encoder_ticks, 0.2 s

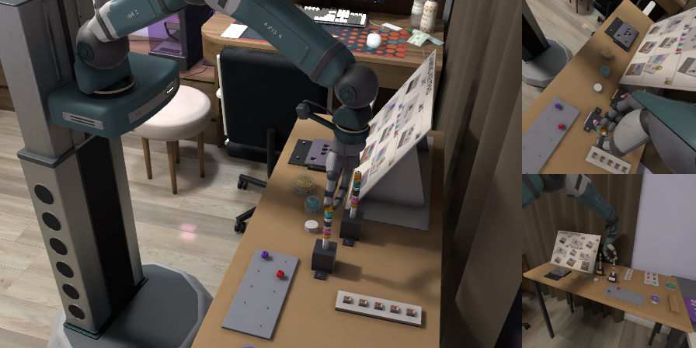R joints 8 50 68 62 -96, 653 -117 168, -2 -60 -80, 4 80 -60, 17, tips 15 31 124, 24 63 126, 6 63 125. Torso joints 708. Camera 866 -936 828, -33 74 -58, 91 41 1
2138,2612,2820,2757,961,17,15,31,124,24,63,126,6,63,125,708

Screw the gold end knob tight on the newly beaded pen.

2136,2577,2886,2731,647,17,15,32,124,24,63,126,6,63,125,708
